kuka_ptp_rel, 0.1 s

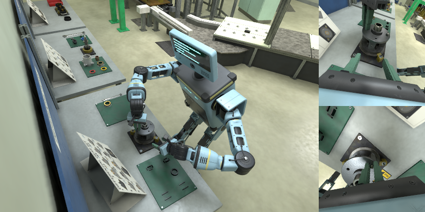R joints 122 7 -91 71 -83 92 11, 550 4 129, 0 0 -100, 80 -60 0, 12. L joints 100 64 -80 112 -53 44 -55, 483 155 122, 12 -85 -51, -99 -14 0, 64. Torso joints 418. Base. Camera 900 770 1134, -40 -60 -69, -86 51 5

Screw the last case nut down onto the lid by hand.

R: PTP_REL {A1 0.46, A2 -0.01, A3 -0.85, A4 0.01, A5 0.69, A6 -0.60, A7 11.37}
R: GRIP(0.2)
L: PTP_REL {A1 -0.06, A2 -0.02, A3 -0.02, A4 -0.03, A5 0.00, A6 -0.02, A7 -0.05}
